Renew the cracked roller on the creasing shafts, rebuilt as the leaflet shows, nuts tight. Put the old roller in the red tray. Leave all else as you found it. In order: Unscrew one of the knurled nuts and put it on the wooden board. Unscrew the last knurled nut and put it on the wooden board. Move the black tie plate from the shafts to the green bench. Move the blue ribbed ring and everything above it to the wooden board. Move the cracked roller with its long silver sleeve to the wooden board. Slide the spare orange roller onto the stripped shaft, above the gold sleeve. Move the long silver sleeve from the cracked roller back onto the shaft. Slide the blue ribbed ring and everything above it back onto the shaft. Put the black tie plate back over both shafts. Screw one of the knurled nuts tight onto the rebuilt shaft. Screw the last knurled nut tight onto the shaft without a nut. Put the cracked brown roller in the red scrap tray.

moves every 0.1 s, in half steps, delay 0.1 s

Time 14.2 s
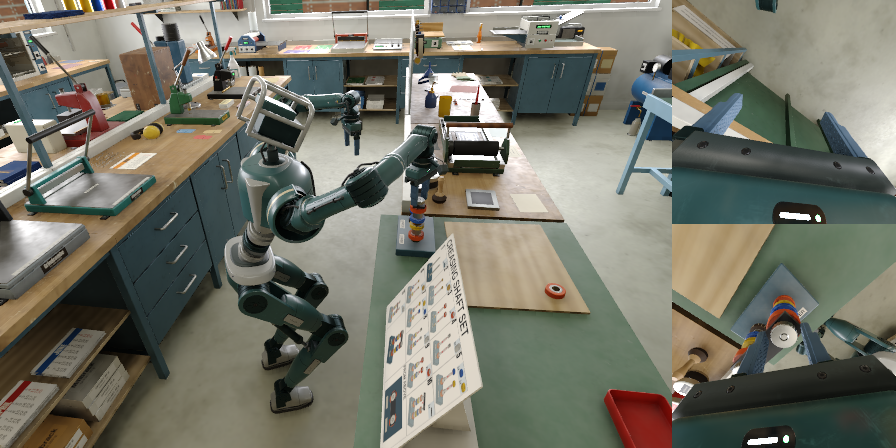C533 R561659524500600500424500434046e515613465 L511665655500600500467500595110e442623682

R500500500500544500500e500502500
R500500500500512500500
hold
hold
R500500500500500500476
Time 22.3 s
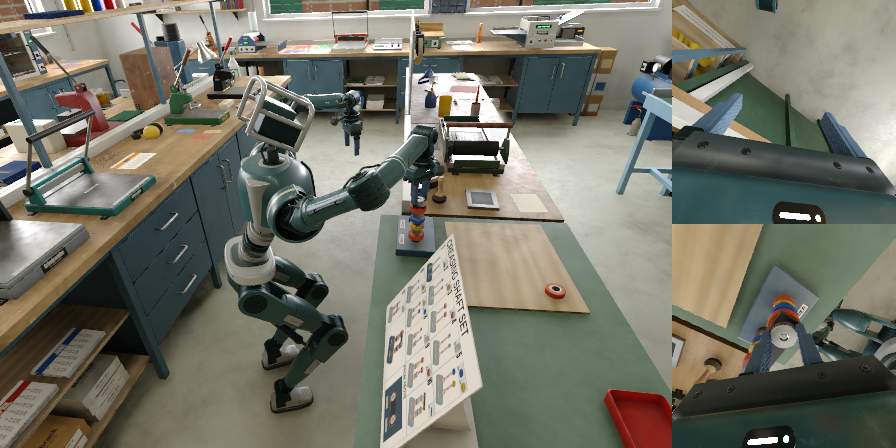C533 R561658524500600500426500432033e517615464 L511665655500600500467500595110e442623682

R500498500499384499500
R500500500500386500500
R500500500500386500500e508514497
R500500500500384500500
R499500499500384500500
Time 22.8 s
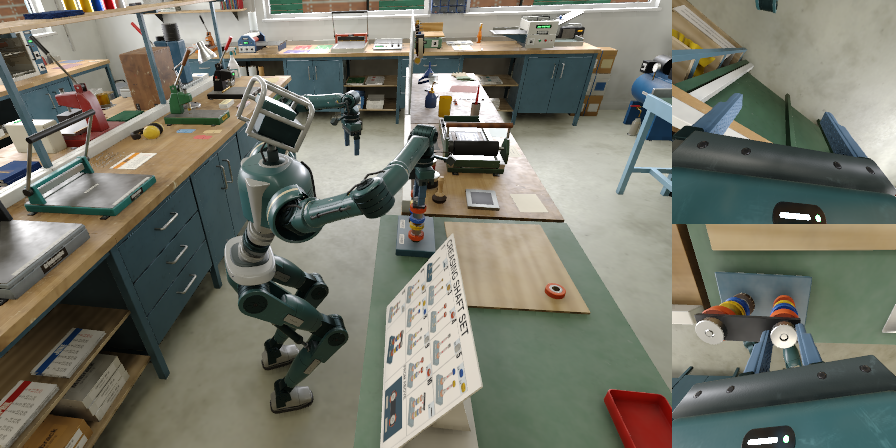C533 R561658524500600500521500402033e519619464 L511665655500600500467500595110e442623682

R499500499500384500500
R499500499500386500500e506510500
R499500499500386500500
R500500500499384499500
R500500500499384499500
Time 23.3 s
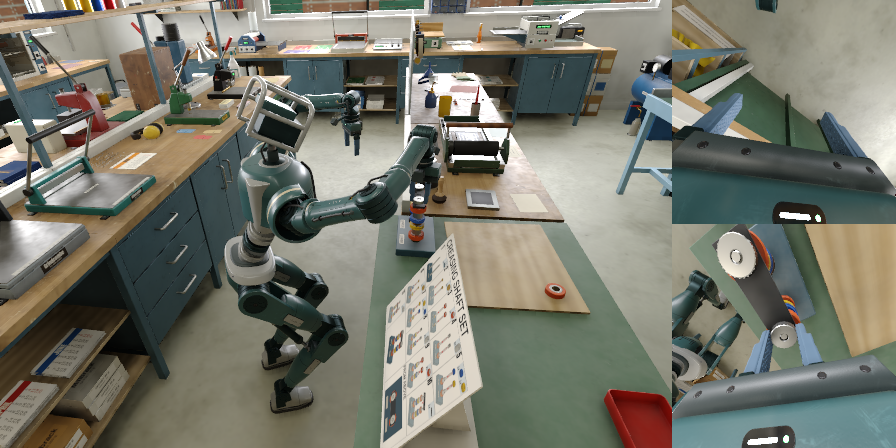C533 R561658524500600500595500469033e521623463 L511665656500600500467500595110e442623682

R500500500500384500500e506510500
R500500500500384500500
R500500500500386500500
R500500500500386500500e506510500
R500500500499384499500
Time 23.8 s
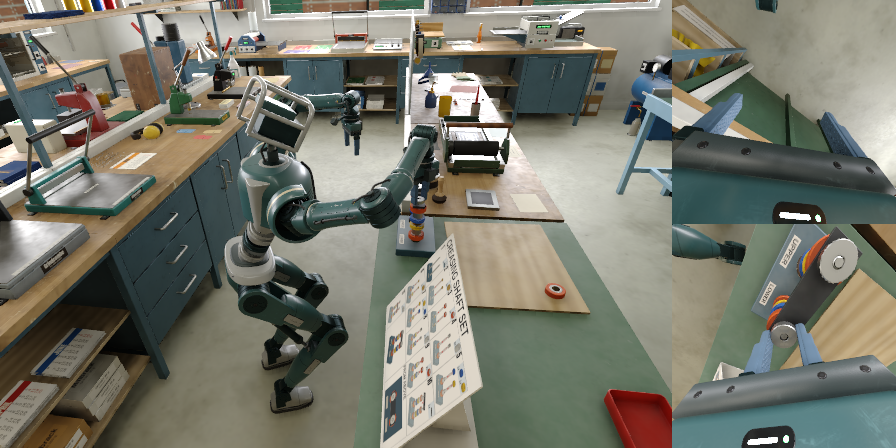C533 R561658524500600500574500567033e524627463 L511665655500600500467500595110e442623682

R500500500499384499500e501500501
R500500500500384500500e497496500
R500500500500384500500
R500500500500384500500
R500500500500410500500e503506500
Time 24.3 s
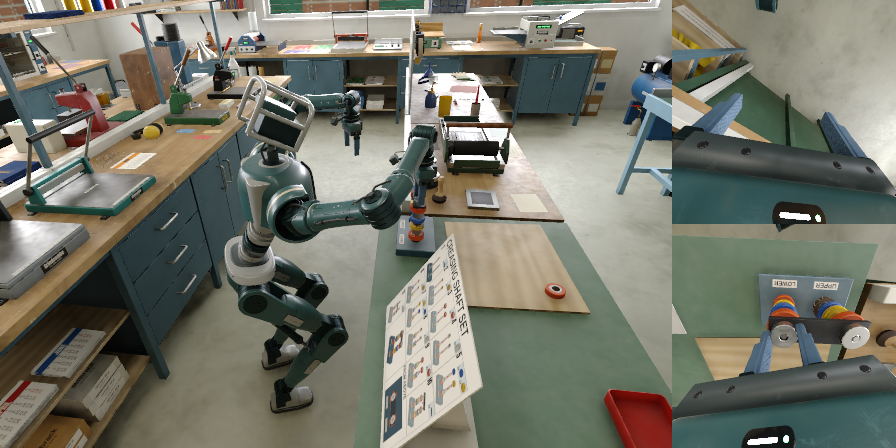C533 R561658524500600500479500598033e524628463 L511665656500600500467500595110e442623682

R500500500500454500500
hold
hold
R500500500500500500512
hold
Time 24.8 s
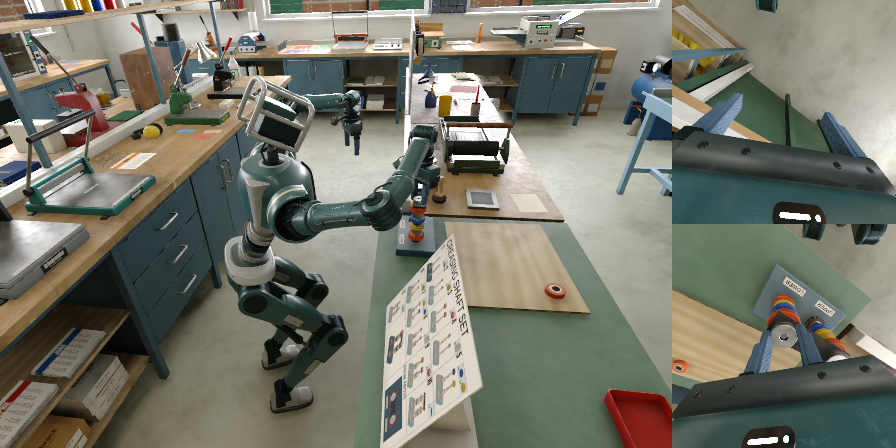C533 R561658524500600500441500581033e525628464 L511665655500600500467500595110e442623682

hold
hold
R500500500500508500500
R500500500500544500500
R500500500500582500500
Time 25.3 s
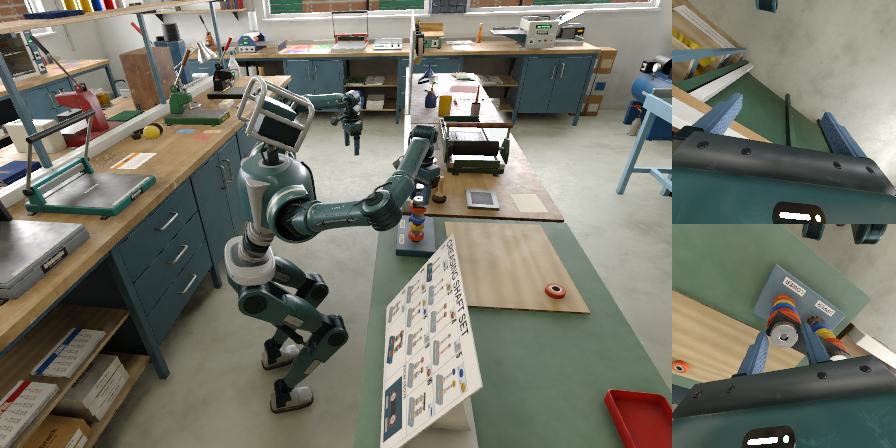C533 R561658524500600500443500582045e525628464 L511665655500600500467500595110e442623682

R500500500500602500500
R500500500500606500500e493486499
R500500500500606500500
R500498500500606500500
R500500500501606501500e492486500
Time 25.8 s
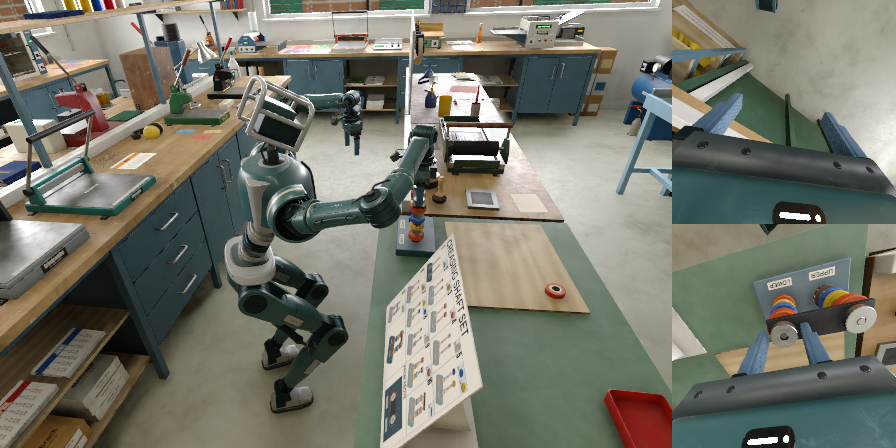C533 R561658524500600500525500597045e523626463 L511665655500600500467500595110e442623682

R500500500501608501500
R500500500500608500500
R500500500500606500500
R500500500500606500500e492486500
R500500500500606500500
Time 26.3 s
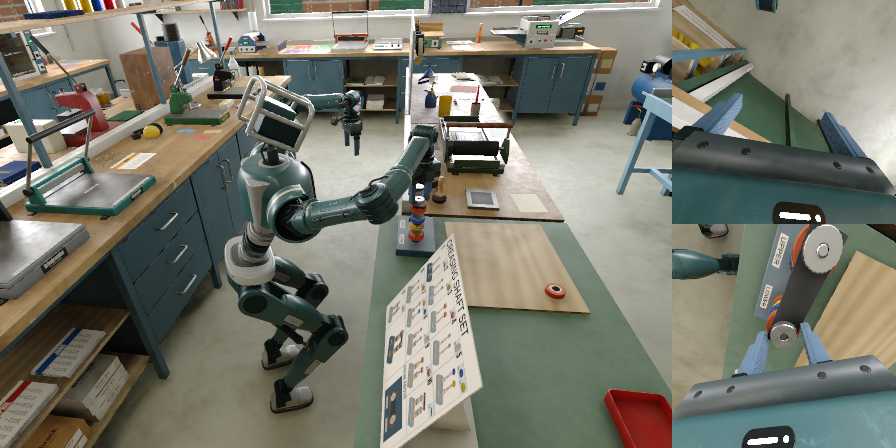C533 R561658524500600500594500534045e522623463 L511665655500600500467500595110e442623682

R500498500500606500500
R500500500500606500500e492484500
R500500500500606500500
R500500500500606500500
R500500500500606500500e489484503
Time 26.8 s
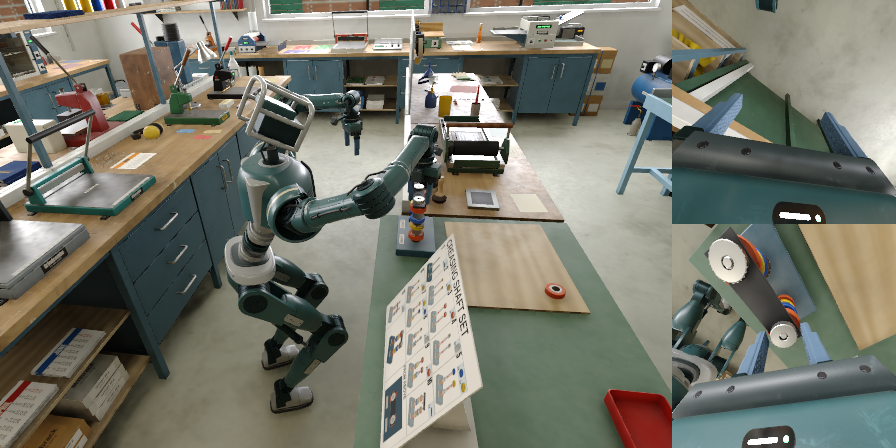C533 R561658524500600500582500442045e519619464 L511665655500600500468500595110e442623682

R500500500500606500500
R500498500500606500500
R500500500500606500500
R500500500500606500500e487480504
R500500500500606500500
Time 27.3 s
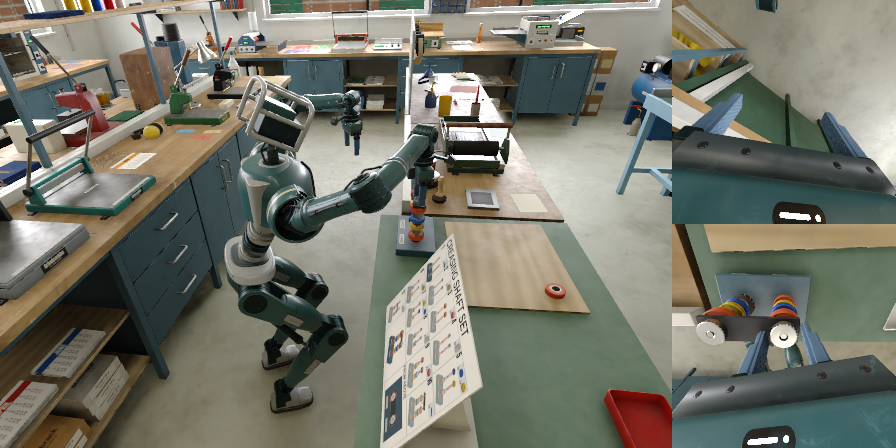C533 R561658524500600500499500400045e517616464 L511665655500600500467500595110e442623682

R500498500500608500500
R500500500500608500500e497496500
R500500500500606500500
R500502500500598500500e503506497
R500500500500564500500
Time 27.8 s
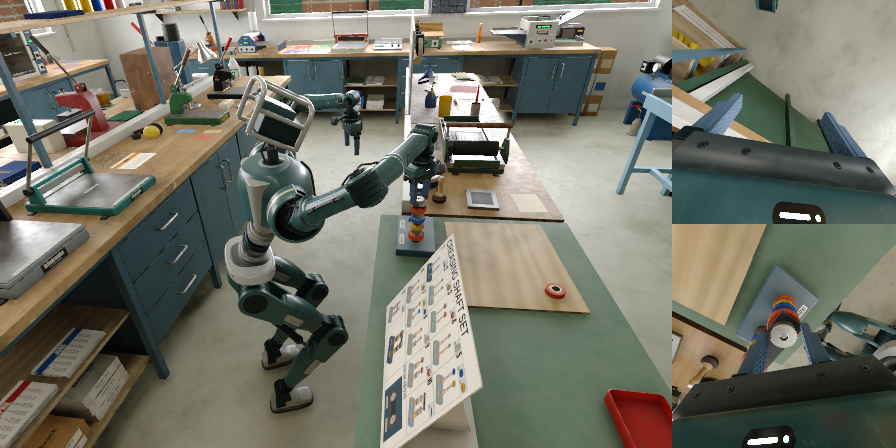C533 R561658524500600500417500445045e515612465 L511665655500600500467500595110e442623682

hold
hold
hold
R500500500500500500477
hold
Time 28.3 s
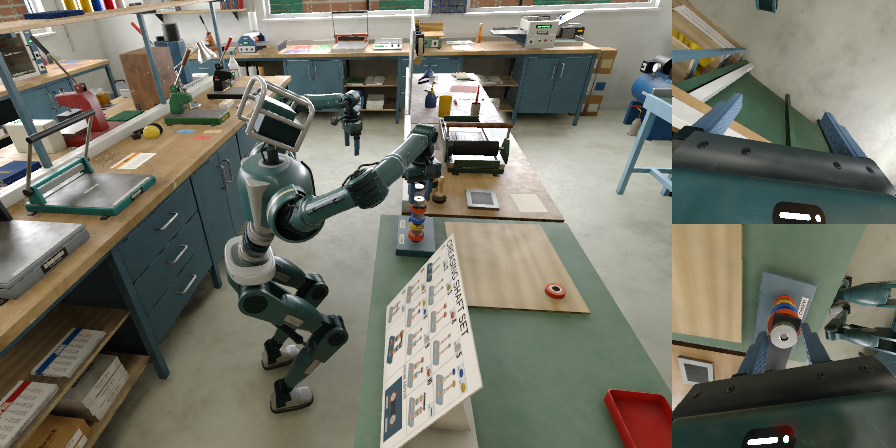C533 R561658524500600500405500470045e516613465 L511665655500600500467500595110e442623682

hold
hold
R500500500500474500500
R500500500500430500500
R500500500500398500500
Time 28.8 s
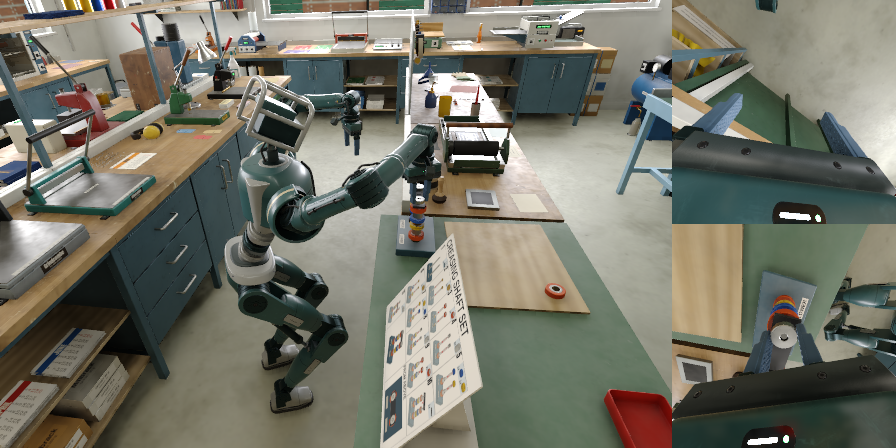C533 R561658524500600500407500464034e516613465 L511665655500600500467500595110e442623682

R500500500500386500500
R500500500500384500500
R500500500500384500500e508514497
R500500500500386500500
R499500499500386500500
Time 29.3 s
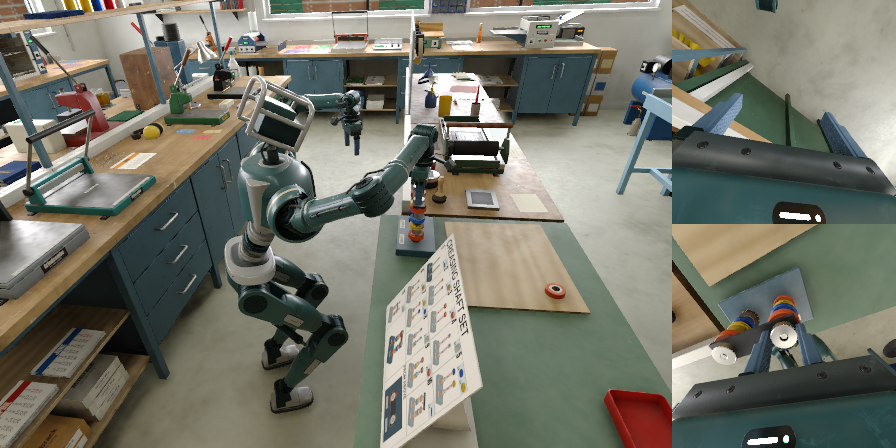C533 R561658524500600500479500402034e519618464 L511665655500600500467500595110e442623682

R499500499500384500500
R499500499499384499500e506512497
R499500499499384499500
R499500499500384500500
R499500499500386500500e506512500
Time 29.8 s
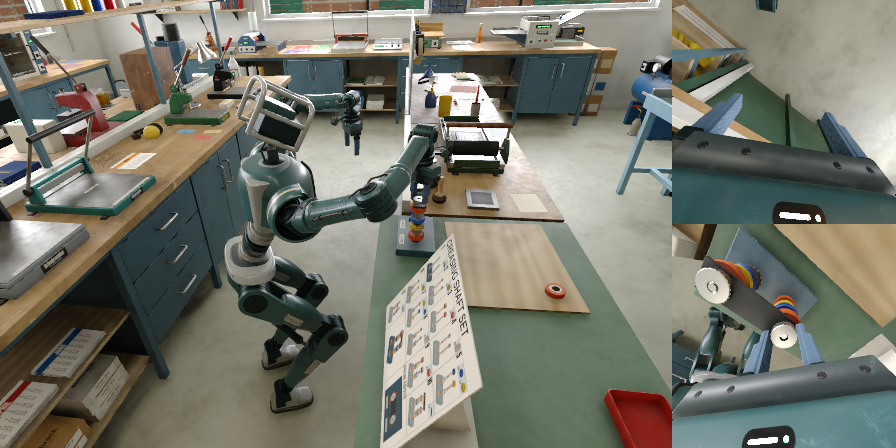C533 R561658524500600500574500433034e521622463 L511665656500600500467500595110e442623682

R499500499499386499500
R500500497499384499500
R500500497500384500500e506508500
R500500497500386500500
R500500497499386499500
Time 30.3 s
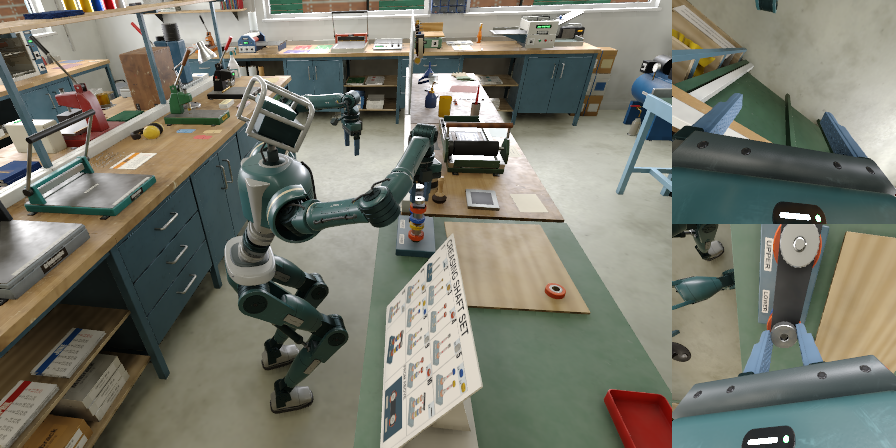C533 R561658524500600500595500531034e523626464 L511665656500600500468500595110e442623682

R501500499499384499500
R501500499500384500500e499500499
R501500499500386500500e494492497
R501500499500386500500
R501500499500384500500
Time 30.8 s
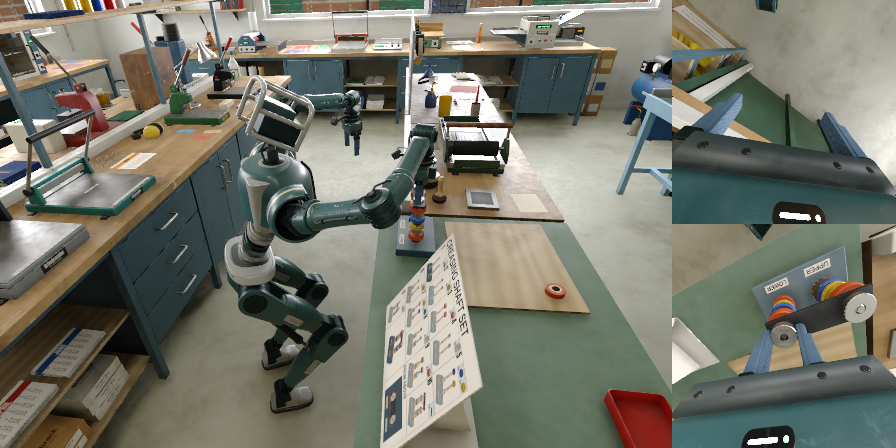C533 R560658524500600500521500598034e524627464 L511665656500600500467500595110e442623682

R501500499501384499500e504510499
R501500499501410499500
R500500500500454500500
hold
hold
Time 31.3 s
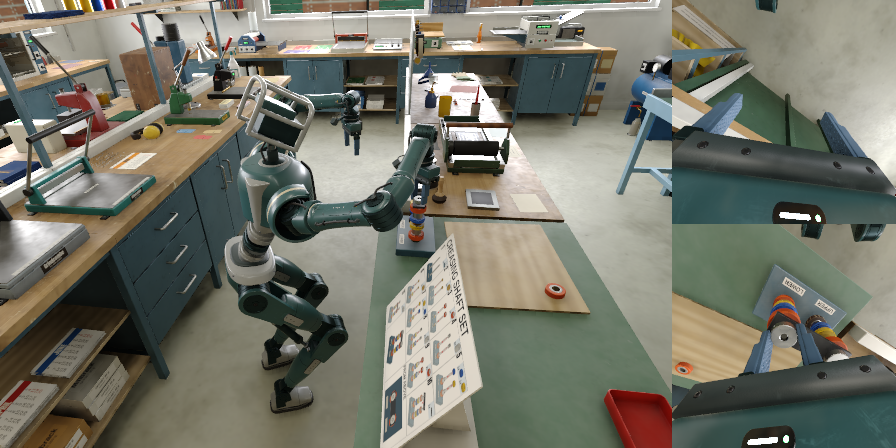C533 R561658524500600500443500582034e525629464 L511665656500600500467500595110e442623682

R500500500500500500511
hold
hold
hold
R500500500500508500500
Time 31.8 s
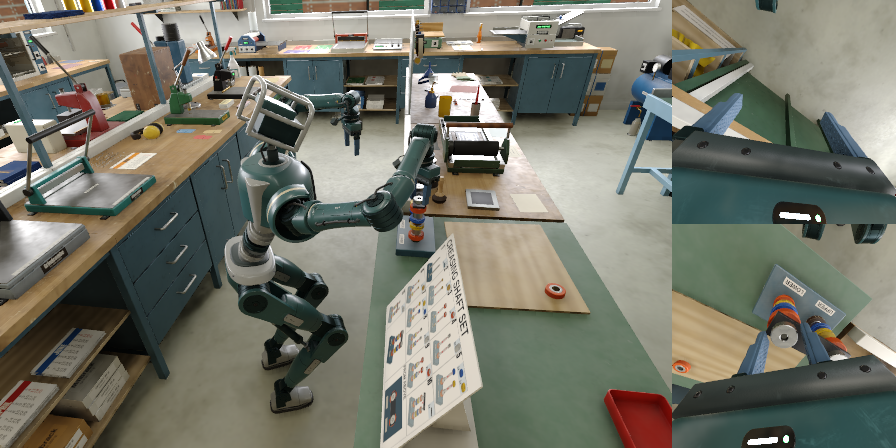C533 R561658524500600500442500581045e525629464 L511665655500600500467500595110e442623682

R500500500500546500500
R500500500500586500500
R500500500500608500500e492486500
R501500501500612500500
R501500501500614500500
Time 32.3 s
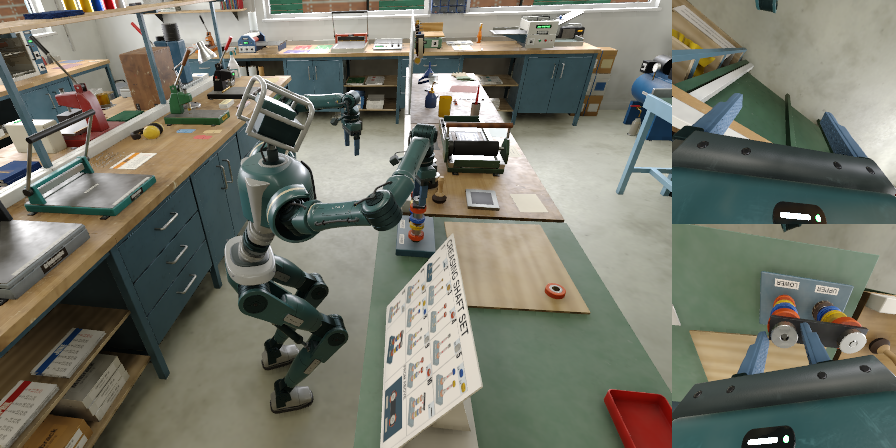C533 R561658524500600500490500600045e524628464 L511665655500600500467500595110e442623682

R500500500500614500500
R500500500501612499500e492486497
R500500500501612499500
R500500500501612501500
R500500500501612501500e492486500
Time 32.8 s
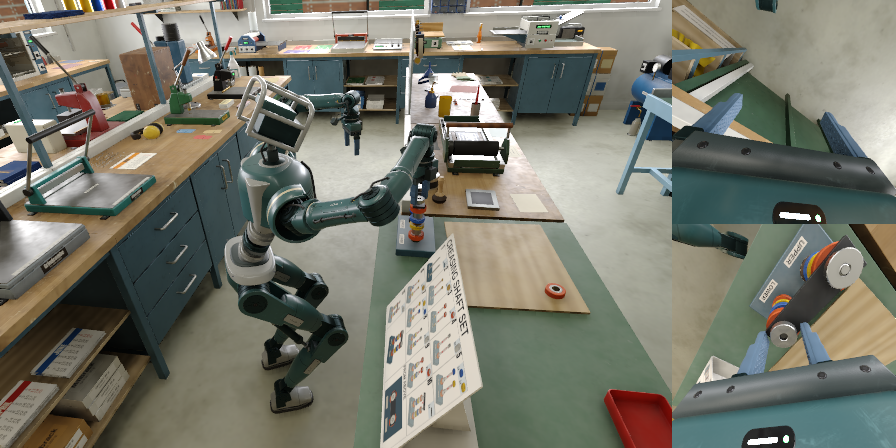C533 R561658524501600500580500560045e523624463 L511665655500600500468500595110e442623682

R500498500500614500500
R500498500500614500500
R500500500500612500500e492486500
R500500500500612500500
R500500500500612500500
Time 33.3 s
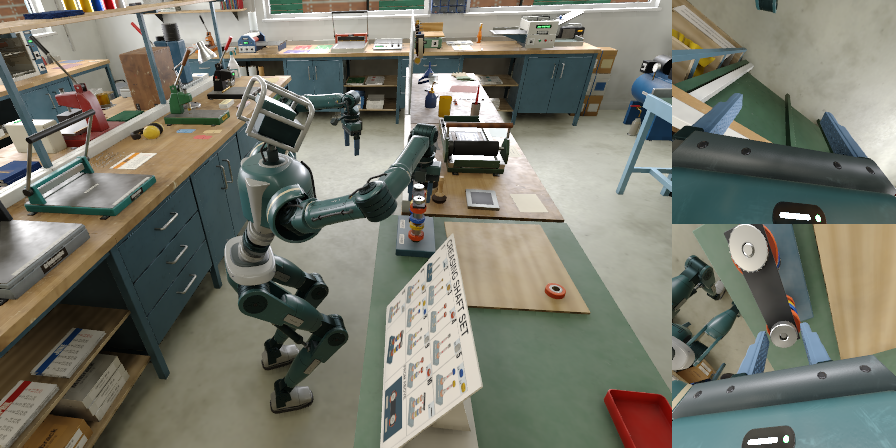C533 R561658524500600500593500463045e521621464 L511665655500600500467500595110e442623682

R500500500500612500500e487482501
R500500500500614500500
R500500500500614500500
R500500500500612500500
R500500500500612500500e487480504
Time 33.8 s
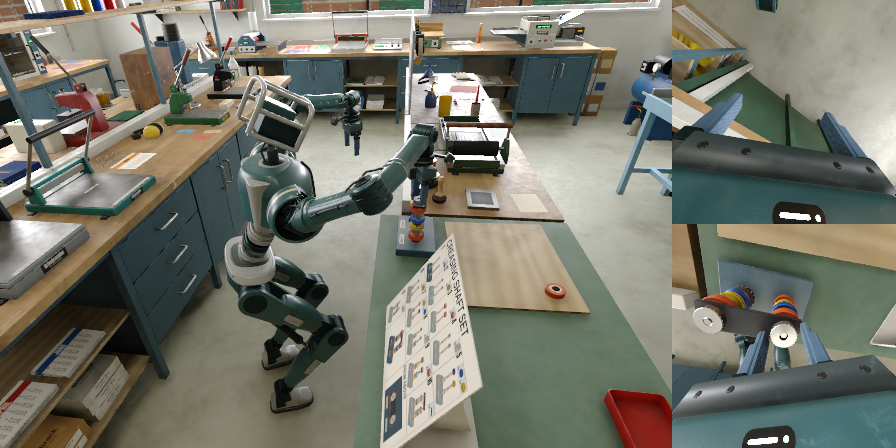C533 R561658524500600500516500401045e518617464 L511665656500600500467500595110e442623682

R500498500500612500500
R500500500500612500500
R500502500500612500500
R500500500500606500500e496494501
R500498500500568500500
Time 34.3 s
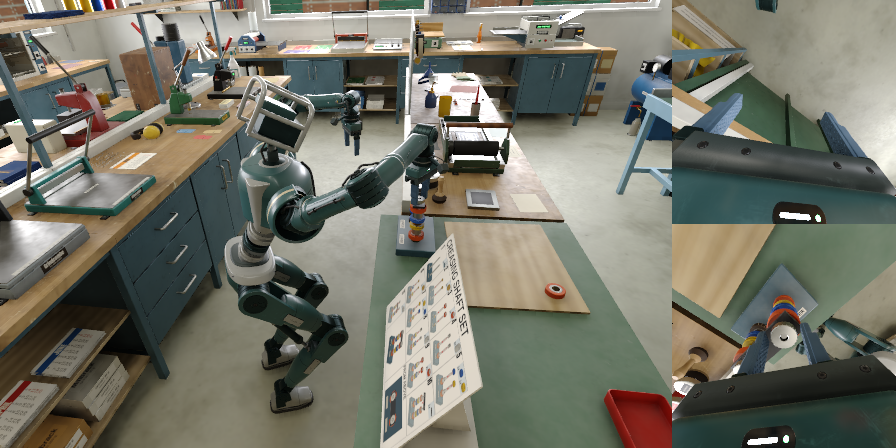C533 R561658524500600500424500435045e515613465 L511665655500600500467500595110e442623682

R500500500500526500500
hold
hold
R500500500500500500477
hold
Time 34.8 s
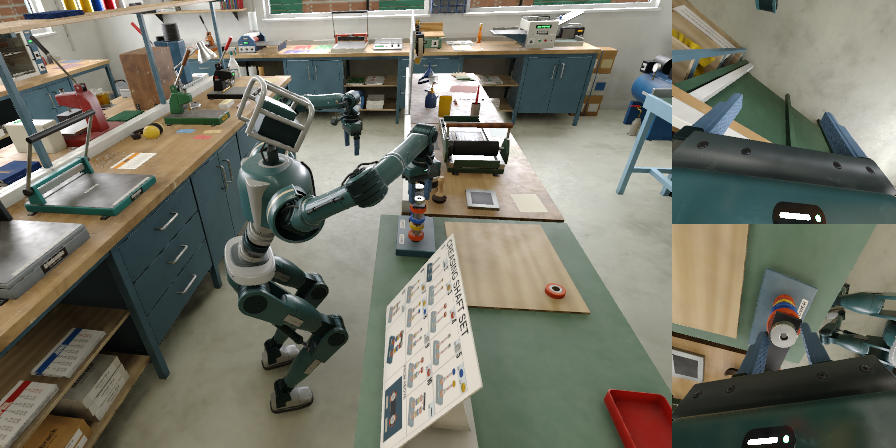C533 R561658524500600500408500460045e515612465 L511665655500600500467500595110e442623682

hold
hold
hold
hold
R500500500500492500500
R500500500500454500500
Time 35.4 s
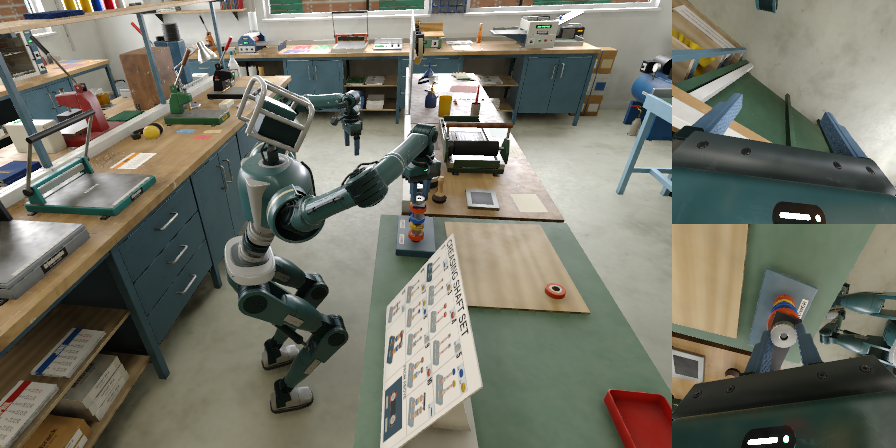C533 R561658524500600500408500460033e515612465 L511665655500600500467500595110e442623682

R500500500500412500500
R500500500500392500500
R500500500500388500500
R500500500500386500500e509514494
R500500500500386500500
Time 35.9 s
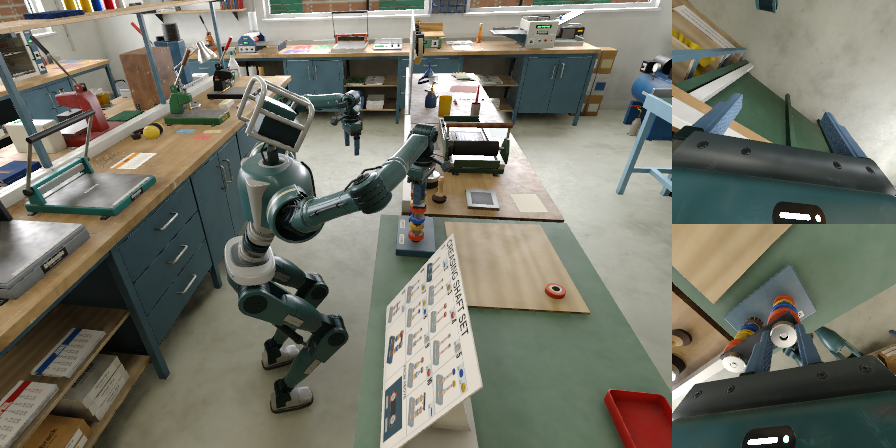C533 R561658524500600500458500409032e518617464 L511665655500600500467500595110e442623682

R500500500500388500500
R500500500500388500500
R500500500500386500500e506512497
R500500500500386500500
R500500500500388500500
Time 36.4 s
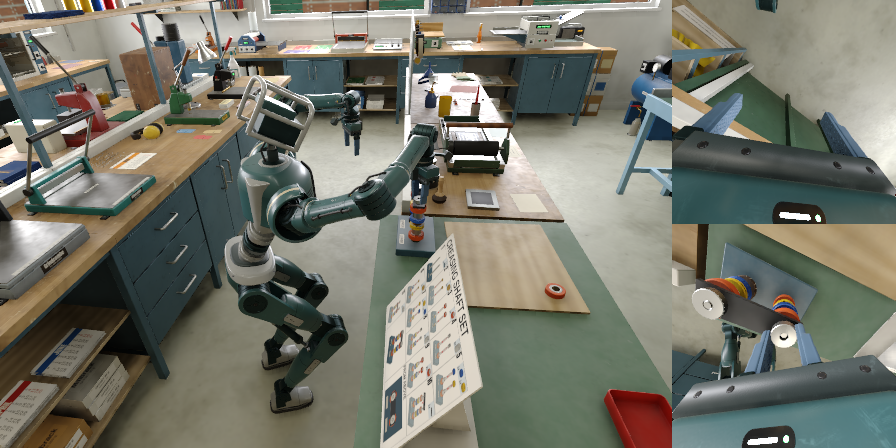C533 R561658524500600500556500417032e520620464 L511665655500600500467500595110e442623682

R500500500500388500500
R500500500500386500500e504510499
R500500500500386500500
R500500500500388500500
R500500500501388499500
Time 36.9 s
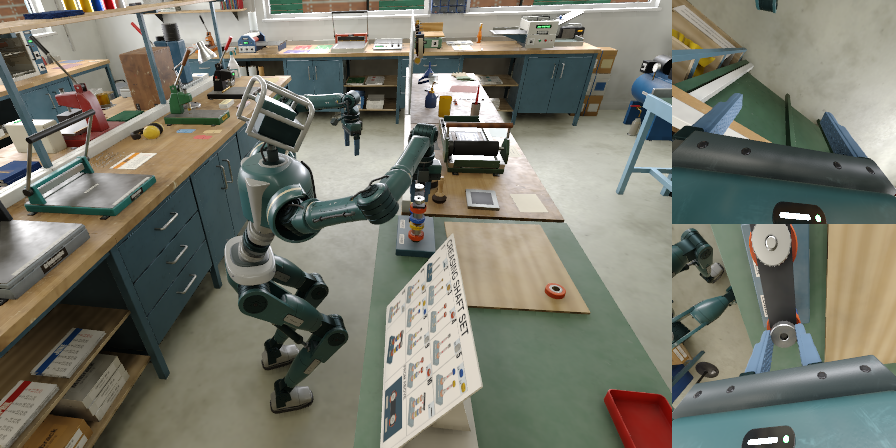C533 R561658524500600500600500505032e522624464 L511665656500600500467500595110e442623682

R500500500501386499500e504510499
R500500500500386500500
R500500500501386499500
R500498500501386499500e500504497
R500496500501388499500e496492499
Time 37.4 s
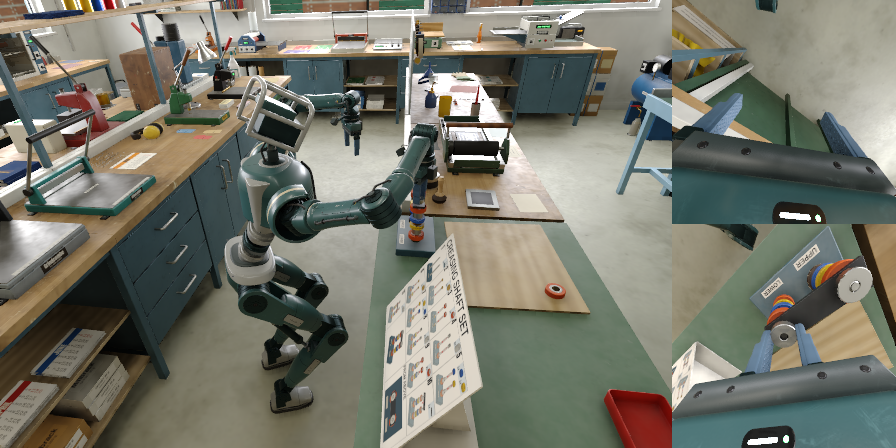C533 R561657524500600500548500588032e524627464 L511665655500600500467500595110e442623682

R500496500501388499500
R500494500501386499500
R500494500501394499500e503506500
R499496499500432500500
hold
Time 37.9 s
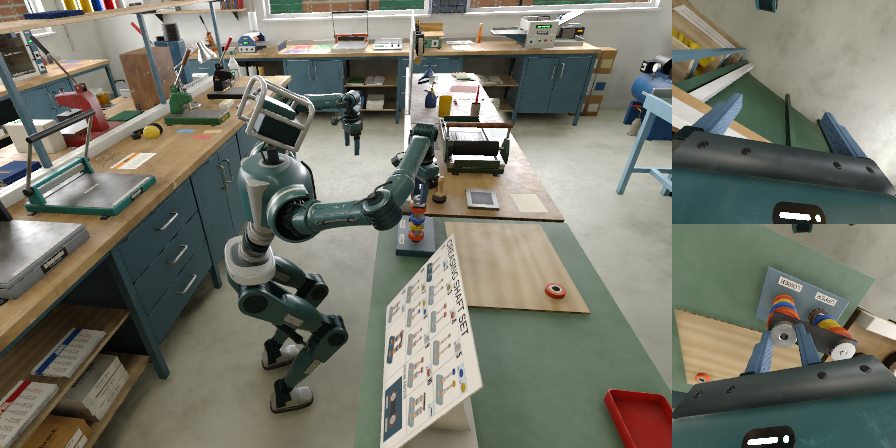C533 R561657524500600501451500587032e525628464 L511665655500600500467500595110e442623682

R500500500
hold
R500496500
R500484500
R503470503500504500500
R521472513500526500500
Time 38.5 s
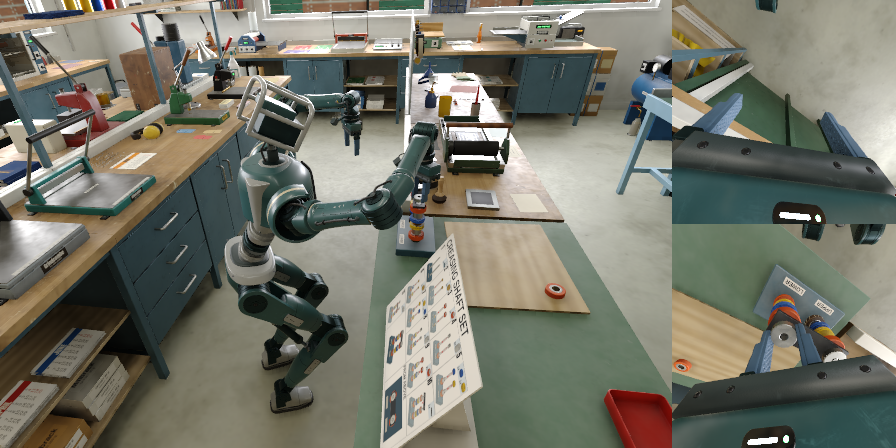C533 R561655524500600500442500581032e525627464 L511665655500600500467500595110e442623682

R542484523500550500500e504464538
R559510520500572500500e507472538
R564530513500586497500e511490531
R561550502501592499500
R557556492501594499500
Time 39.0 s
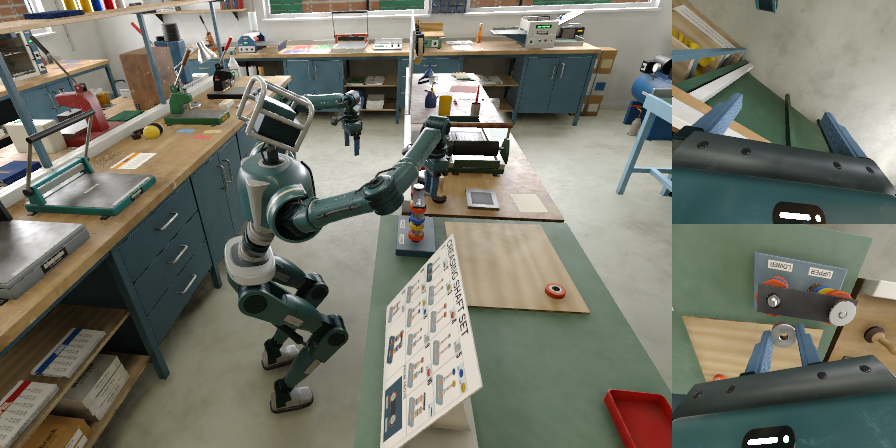C533 R572655528500600500487500599032e527622473 L511665656500600500467500595110e442623682

R550558485500596500500
R545558480500596500500
R541558479500594500500e506512500
R537556475500594500500
R535552473500594500500
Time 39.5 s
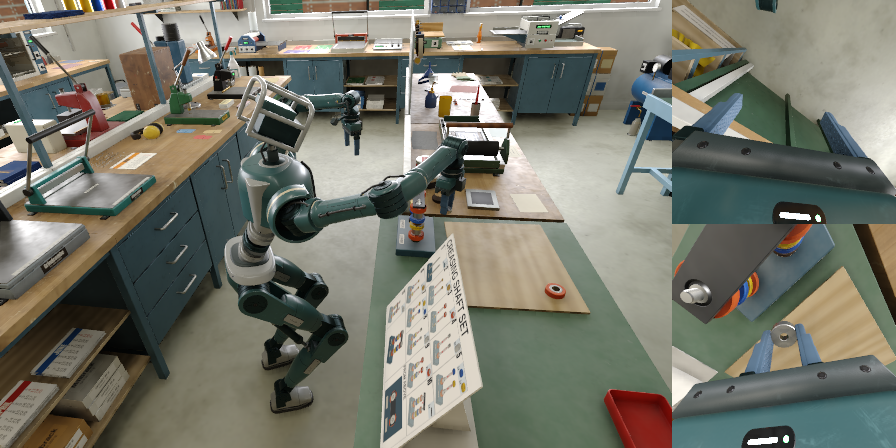C533 R585670524499600500567500574032e530627474 L511665655500600500467500595110e442623682

R533552470500594500500
R531548469500594500500
R531546469500594497500
R530542470499594499500
R527540470500596500500
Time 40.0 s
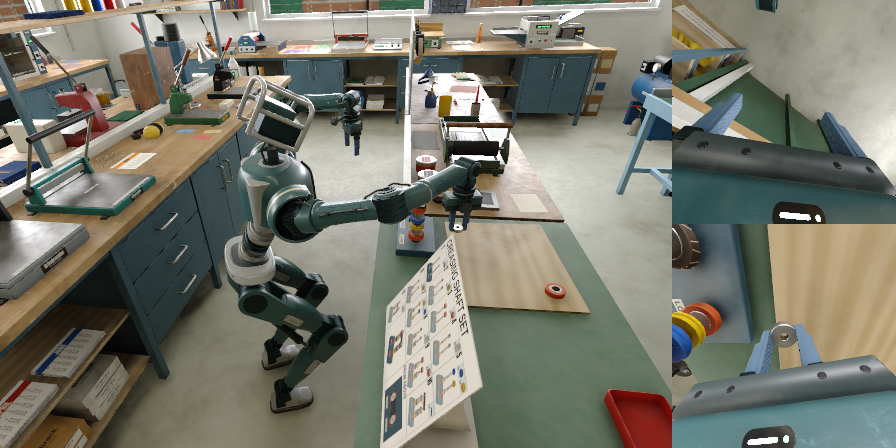C533 R593683517500600500600500498032e532631474 L511665655500600500467500595110e442623682

R526536472500594500500
R523534472500590500500
R517528480500578500500
R513524487500560500500
R506528494500534500500
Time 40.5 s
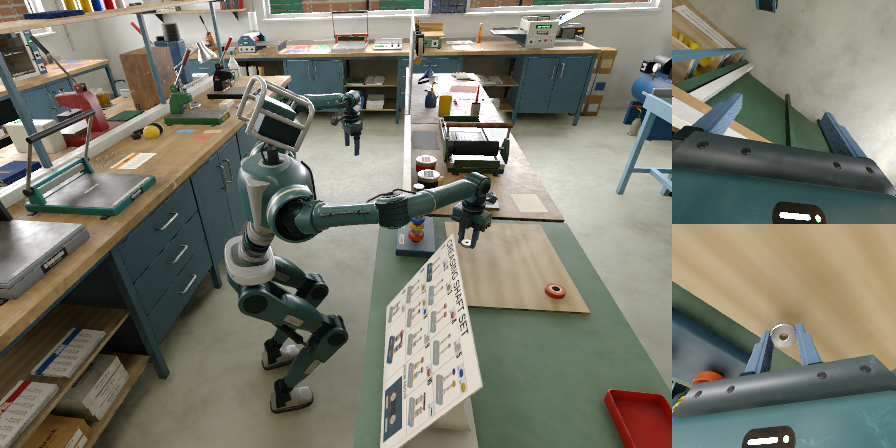C533 R600693509500600500567500426032e533635474 L511665655500600500467500595110e442623682

R501534499
R499530499499502499500
R500522500
hold
hold
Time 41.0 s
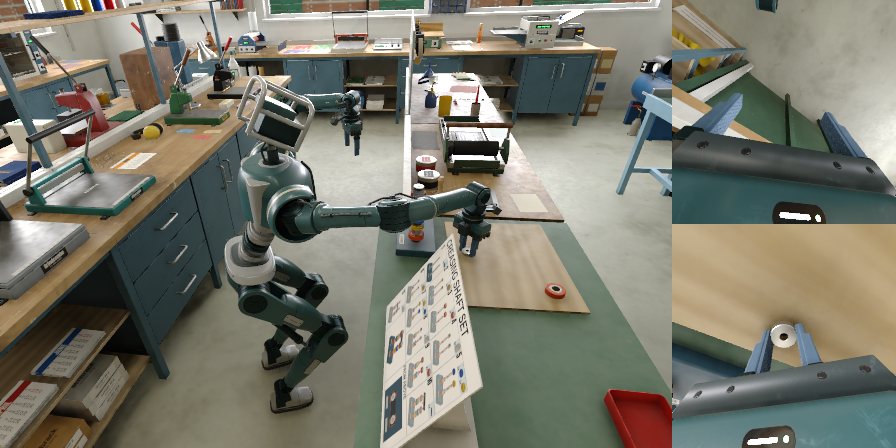C533 R600700509500600500554499416032e534638474 L511665655500600500467500595110e442623682

R500502500
hold
R500502500501500501517
hold
hold
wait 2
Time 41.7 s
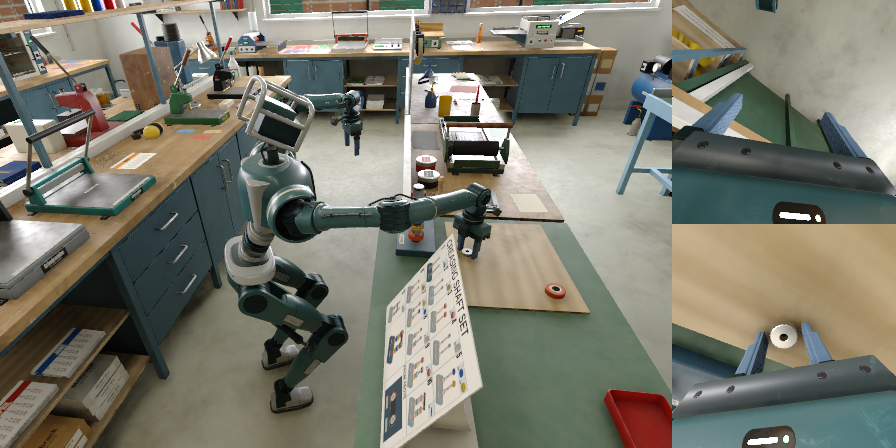C533 R600701509500600500555500416049e534639474 L511665655500600500467500595110e442623682

hold
R500484500
R500466500500502500500
R496450504500514500500
R490442513500530500503e491466506
R479434530500554500500
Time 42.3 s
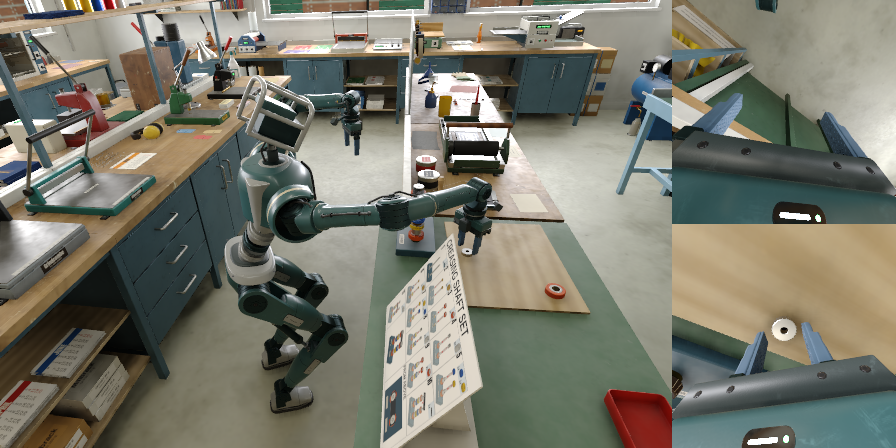C533 R600695509500600500551500414049e534636474 L511665655500600500467500595110e442623682

R467426547500576500500
R459422555500588500500
R457420556500592500500
R457420556500594500500
R455422556500594503500
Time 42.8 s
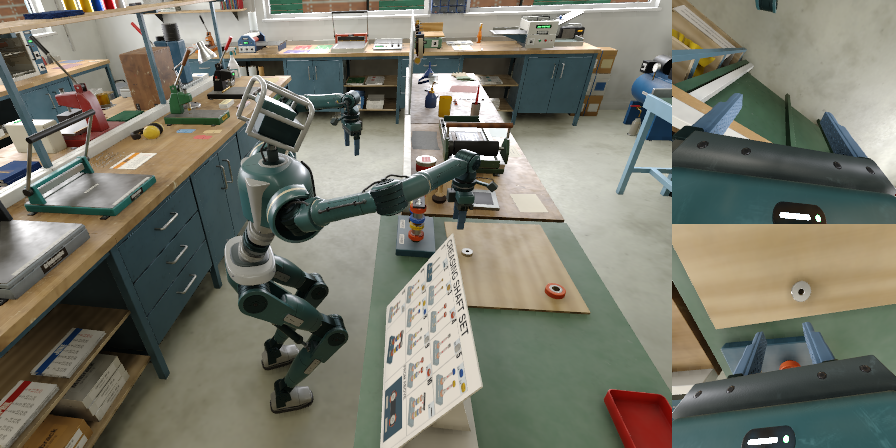C533 R592675520501600500487500401052e530625477 L511665655500600500467500595110e442623682

R453426558500594503500e480448531
R450428558501596501500e476446532
R445432558500596500500e473448530
R442438558500594500500e473452530
R438448559501590501500e472454528
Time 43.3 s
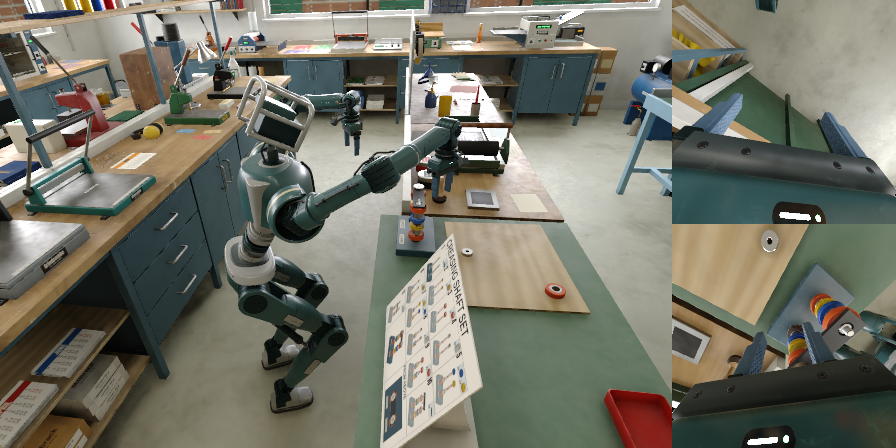C533 R579656535500600500416500445052e525611484 L511665655500600500467500595110e442623682

R436460555501582501500e470458524
R449476539501564501500
R467490524500544500500
R486498511500524500500
hold
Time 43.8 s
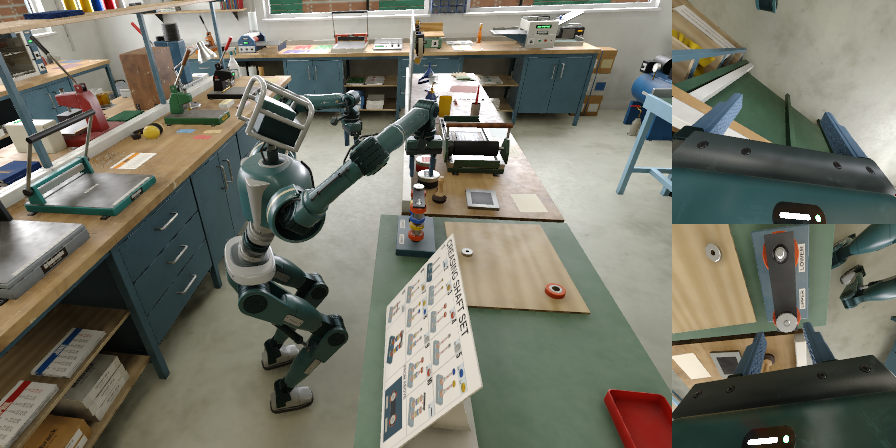C533 R565647547501600500400501507052e518602489 L511665655500600500467500595110e442623682

hold
hold
hold
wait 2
R500514500
R500532500501500501500
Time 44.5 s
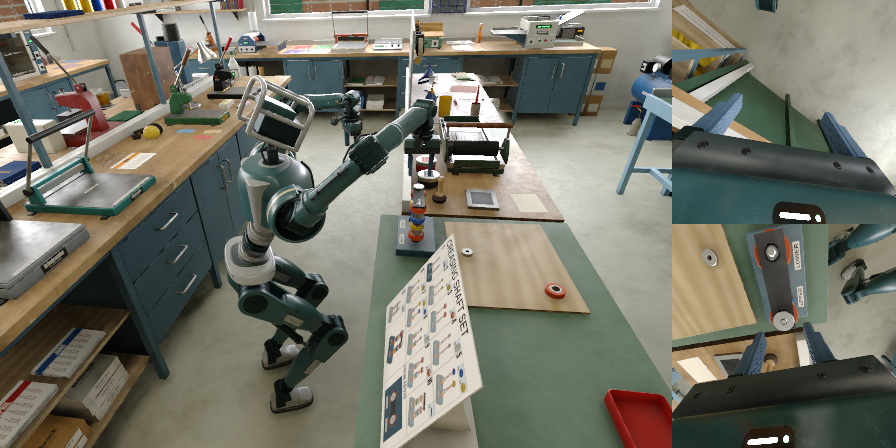C533 R565646548501600500401501510052e518602490 L511665655500600500467500595110e442623682

R501546499
R501548499
R500540500
R500528500
R500514500
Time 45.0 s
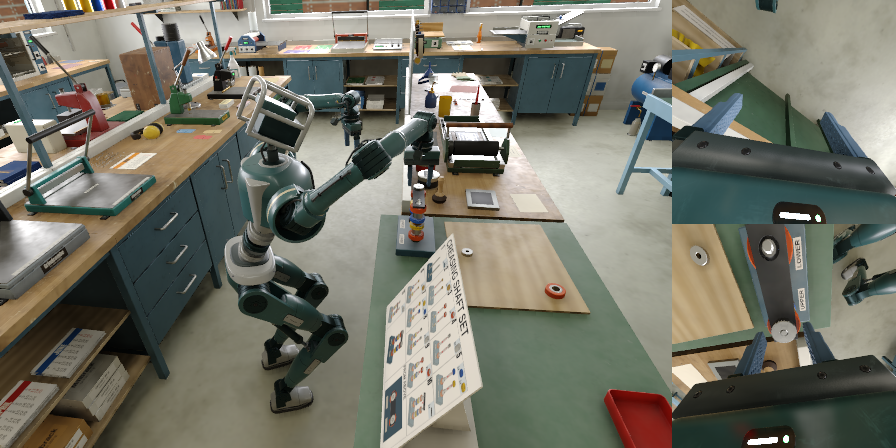C533 R565657548500600501401500510052e520604487 L511665655500600500467500595110e442623682

hold
R500500500
R500500500500500500470
hold
hold
